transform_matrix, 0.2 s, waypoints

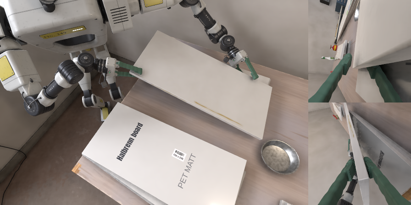R 427 303 232, 24 90 -36, -20 -32 -93, 17. L 555 906 92, 94 20 -28, -24 -21 -95, 36. Camera 1017 261 926, -50 8 -86, 27 96 -6
right matrix: 0.949 -0.201 0.244 0.427 -0.299 -0.315 0.901 0.303 -0.104 -0.927 -0.359 0.232; gripper: 0.017
left matrix: 0.247 -0.240 0.939 0.555 -0.958 -0.206 0.199 0.906 0.145 -0.949 -0.280 0.092; gripper: 0.036

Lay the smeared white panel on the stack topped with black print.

right matrix: 0.951 -0.194 0.242 0.426 -0.294 -0.315 0.903 0.301 -0.099 -0.929 -0.356 0.236; gripper: 0.000
left matrix: 0.345 -0.240 0.907 0.524 -0.931 -0.208 0.299 0.920 0.117 -0.948 -0.295 0.097
